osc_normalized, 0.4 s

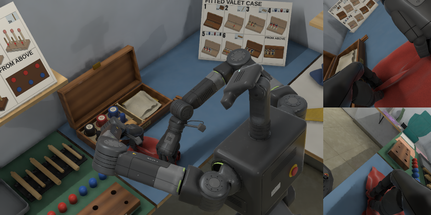R 372 47 17, 0 2 -100, -16 99 2, 1, tips 14 32 125, 24 49 125, 6 48 126, -10 40 66, -21 39 59. L 538 74 16, 1 -1 -100, -16 99 -1, 0, tips 15 -35 125, 25 -52 126, 7 -49 126, -10 -40 66, -21 -39 60. Base. Camera -484 926 1496, 51 -51 -69, -73 -68 -5

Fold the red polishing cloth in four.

[0.000, -0.002, 0.022, 0.000, 0.000, 0.000, 1.00, 0.011, 0.082, -0.046, -0.017, -0.043, -0.027, -0.001, -0.041, -0.027, 0.000, 0.000, -0.014, 0.004, 0.000, -0.017, -0.003, -0.001, 0.026, 0.000, 0.000, 0.000, 0.99, 0.013, -0.146, -0.074, -0.030, 0.075, -0.036, -0.011, 0.072, -0.038, 0.000, 0.000, -0.019, 0.003, 0.001, -0.014, 0.000, 0.000, 0.000]
